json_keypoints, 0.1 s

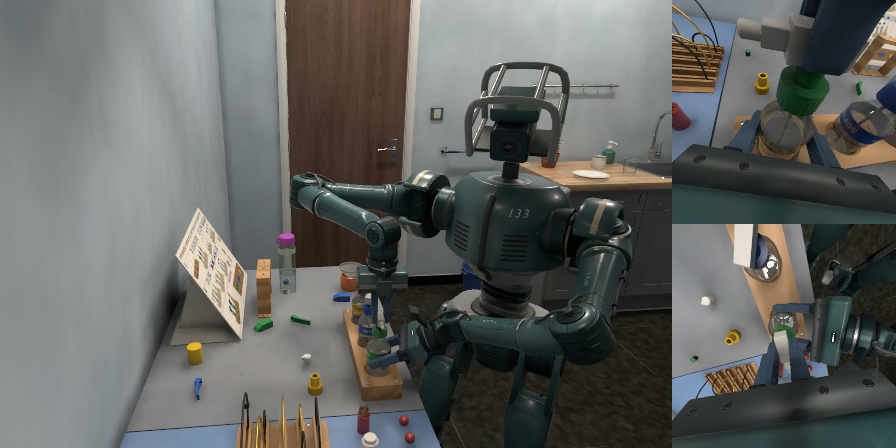R 350 -148 182, 0 0 -100, -66 75 0, 15. L 352 -155 77, 43 -77 -47, -87 -49 0, 57. Base. Camera 1183 385 753, -74 -59 -33, -63 78 1
{"right": {"points": [349.5, -148.8, 302.1, 361.1, -161.3, 182.0, 338.2, -135.3, 182.1]}, "left": {"points": [300.0, -62.6, 133.3, 318.4, -173.8, 76.8, 385.5, -135.8, 76.6]}, "base": [0.0, 0.0, 0.000]}

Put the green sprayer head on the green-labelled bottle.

{"right": {"points": [349.7, -149.7, 298.0, 355.7, -154.9, 177.9, 342.4, -140.0, 178.2]}, "left": {"points": [300.8, -62.6, 132.5, 323.3, -171.5, 76.2, 381.8, -138.3, 75.5]}}
